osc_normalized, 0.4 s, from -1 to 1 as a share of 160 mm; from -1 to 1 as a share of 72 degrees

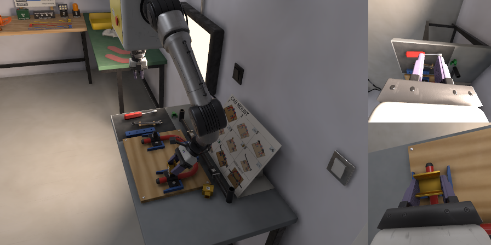R 57 -340 100, -70 1 -71, 1 100 1, 46. L 62 321 208, 1 0 -100, 99 -10 1, 26. Base. Camera -266 -1189 993, 31 75 -58, 94 -35 6

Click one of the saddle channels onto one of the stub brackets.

[0.021, -0.001, -0.016, 0.000, 0.000, 0.000, 0.24, -0.001, -0.002, 0.003, 0.000, 0.000, 0.000, 0.45, 0.000, 0.000, 0.000]
